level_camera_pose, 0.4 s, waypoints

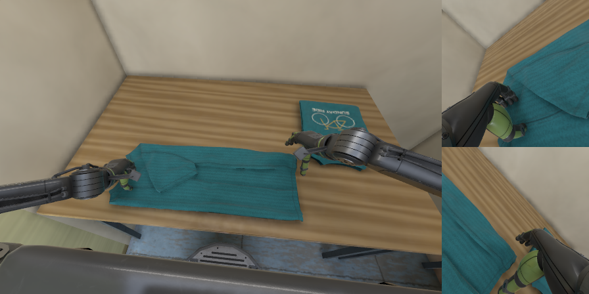R 249 511 325, 0 100 0, -16 0 99, 96, tips 15 -12 123, 21 106 124, 4 106 126, -13 107 122, -28 104 102. L -325 606 288, 0 100 -1, 16 -1 -99, 50, tips 15 -15 124, 21 -79 125, 4 -80 125, -13 -80 122, -27 -82 109. Base. Head 6 54. Camera 629, 0 81 58, 100 0 0
R562628331500600500484500599096t500500500i500500500m500500500r500500500l500500500 L419652322500600499516499401050t500500500i500500500m500500500r500500500l500500500 B500500500 E500500

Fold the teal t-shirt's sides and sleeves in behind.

Rm500500499 Li500499500
